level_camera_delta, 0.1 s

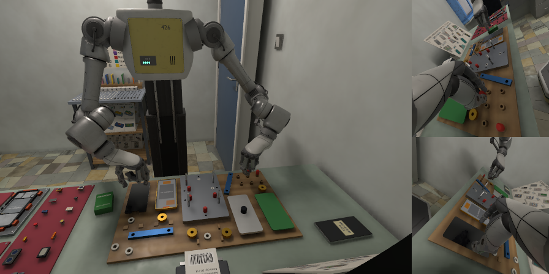R -246 464 566, 2 100 0, 100 -2 9, 33, tips 13 16 134, 16 85 136, 6 47 80, -11 43 71. L 169 473 654, -5 100 -4, 78 6 62, 4, tips 17 -39 134, 26 -59 135, 7 -61 135, -11 -45 61. Base. Camera 544, 0 45 89, 100 -1 0

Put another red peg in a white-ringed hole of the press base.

R500500500500500500499t500500500i500499499m500500500r500500500 L448485501500500500496t500488496i498506497m500507497r500499499 B500500500
